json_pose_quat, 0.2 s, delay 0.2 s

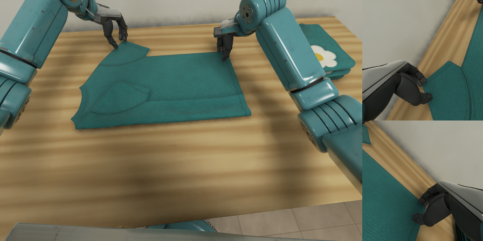R 697 -115 825, 2 0 -100, 99 15 2, 32, tips 15 23 124, 21 70 126, 4 70 126. L 736 250 830, 2 0 -100, -94 34 -2, 30, tips 15 -24 124, 21 -70 125, 4 -69 125. Base. Camera 203 3 1196, 51 2 -86, 5 -100 0
{"right": {"position": [0.697, -0.115, 0.825], "rotation": [0.006, 0.651, 0.759, 0.006], "gripper": 0.032, "thumb": [0.015, 0.023, 0.124], "index": [0.021, 0.070, 0.126], "middle": [0.004, 0.070, 0.126]}, "left": {"position": [0.736, 0.250, 0.830], "rotation": [0.009, -0.573, 0.819, -0.007], "gripper": 0.030, "thumb": [0.015, -0.024, 0.124], "index": [0.021, -0.070, 0.125], "middle": [0.004, -0.069, 0.125]}, "base": [0.000, 0.000, 0.000]}

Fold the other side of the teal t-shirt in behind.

{"right": {"position": [0.697, -0.115, 0.821], "rotation": [0.007, 0.651, 0.759, 0.007], "index": [0.021, 0.070, 0.125], "middle": [0.004, 0.069, 0.125]}, "left": {"position": [0.738, 0.251, 0.824], "rotation": [0.009, -0.572, 0.820, -0.011], "middle": [0.004, -0.070, 0.125]}}
